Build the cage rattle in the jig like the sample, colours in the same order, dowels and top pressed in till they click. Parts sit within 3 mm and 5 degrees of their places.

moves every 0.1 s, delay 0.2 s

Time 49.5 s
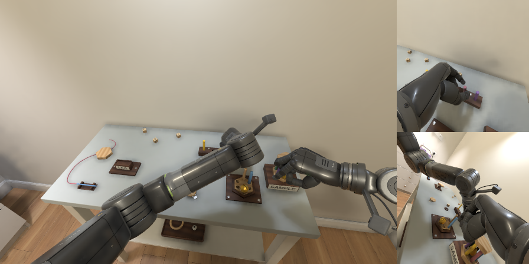C540 R551602322452582531431443545000t521544580i517547624m506544574r491533567l478538560e623597231 L538615367547580537556505418010t515471624i515435626m506456574r490460566l479461559e459599298 E508531

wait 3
L499500499t500495500i501507500
L499502499
Lt500495500i501507500
Lt500495500i501507500
L499499499t500495500i501507500
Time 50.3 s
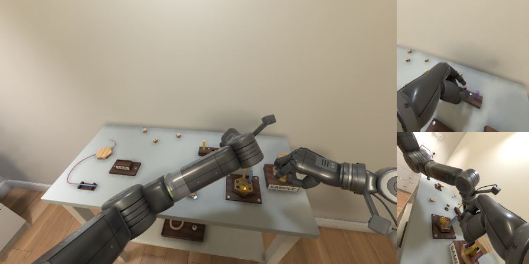C540 R551602322452582531431443545000t521544580i517547624m506544574r491533567l478538560e623597231 L537615367547580537556505418004t515468625i516440626m506456574r490460566l479461559e459600298 E508531

Lt500497500
Lt500496498i501507497r500500499
Lt500493497i501508497m500500497r500500497l500500498
hold
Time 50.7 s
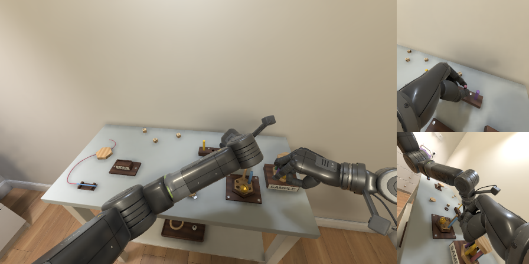C540 R551602322452582531431443545000t521544580i517547624m506544574r491533567l478538560e623597231 L537615367547580537556505418000t515465625i516445627m506456574r490460566l479461559e458600298 E508531

L499495499t501494498i501506498m500500497r500500497l501500497
R499499499 L499488499m500500497r500500497
L500479498m500500497l501499498
L500473496
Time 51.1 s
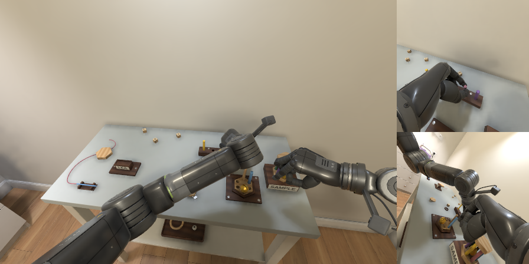C540 R551602322452582531431443545000t521544580i517547624m506544574r491533567l478538560e623597231 L537615367547580537556505418000t515465624i516446626m506456571r490460563l479461557e458600298 E508531

L499466492m500500497r500499498l500499498
L499460487e501479511
L500459478501499500500e499476513
L500467467501497500500e502482509
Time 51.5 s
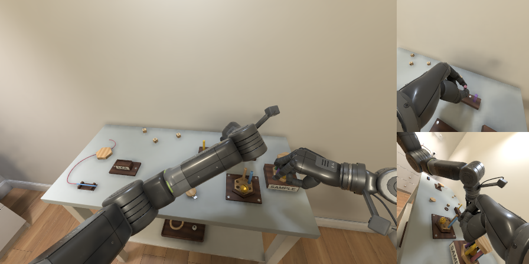C540 R551602322452582531431443545000t521544580i517547624m506544574r491533567l478538560e623597231 L537606365547580537556505418000t515466624i516446626m506456568r490460561l479460555e460597299 E508531

L500479456500496500500e504488506
L501489450499495500500e504488505
L501495450499495501500e505485505
L502498453500496500500e504472510
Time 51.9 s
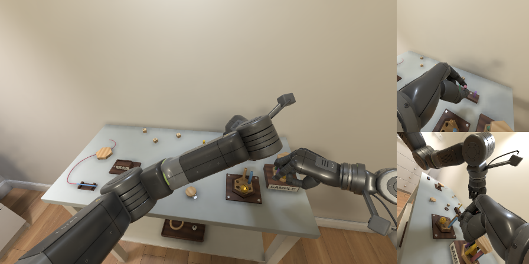C540 R551602322452582531431443545000t521544580i517547624m506544574r491533567l478538560e623597231 L538593353546580539559505419000t515466624i516446626m506456566r490459559l479459554e460589303 E508531

L502499458500496500500e501447517
L499508467499496500500e500450514
L497517476499497501500e502470506
L497527486e501496501
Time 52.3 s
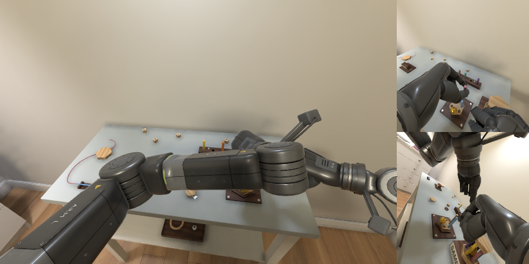C540 R551602322452582531431443545000t521544580i517547624m506544574r491533567l478538560e623597231 L539592335544579542564506423000t515466624i516446626m506456566r490459559l479459554e460578308 E508531

L497528495e499508499
L496528500499499500500e497513498
L497525501
L498520501
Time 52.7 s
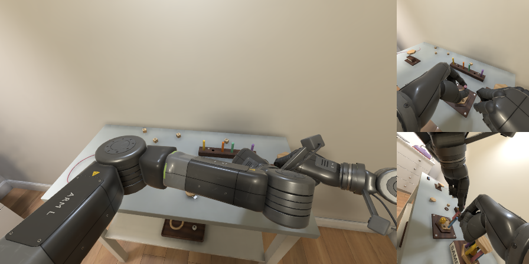C540 R551602322452582531431443545000t521544580i517547624m506544574r491533567l478538560e623597231 L538601329542580543566506425000t515466624i516446626m506456566r490459559l479459554e460572309 E508531

L497514500
L498507500
hold
hold
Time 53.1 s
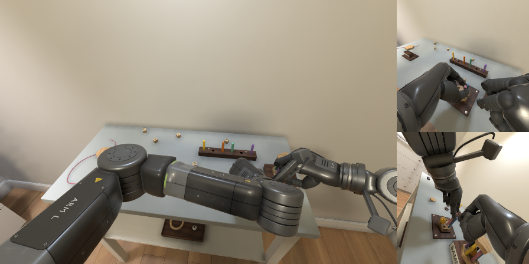C540 R551602322452582531431443545000t521544580i517547624m506544574r491533567l478538560e623597231 L537610329542580543566506426000t515466624i516446626m506456566r490459559l479459554e459577308 E508531

hold
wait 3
R491500504 L499500498
R482502509 L499501497
R477503512 L498502497
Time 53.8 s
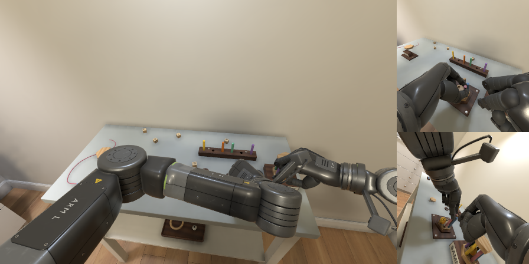C540 R551602322452582531431443545000t521544580i517547624m506544574r491533567l478538560e623597231 L537611329542580543566506425000t515466624i516446626m506456566r490459559l479459554e459577308 E508531

R478503511 L498501497
R480504510 L499501497
R484506508 L500501498
R490507504 L499501499
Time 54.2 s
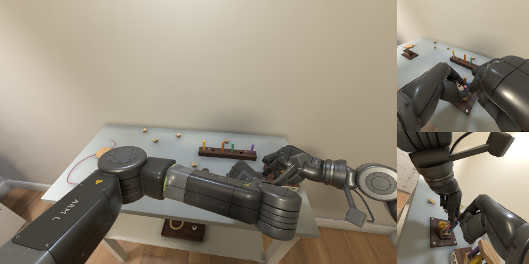C540 R543604326452582531431443545000t521544580i517547624m506544574r491533567l478538560e620600238 L537611328542580543566506425000t515466624i516446626m506456566r490459559l479459554e459578308 E508531

R496505501 L499501499
R499502499
R499500499
hold
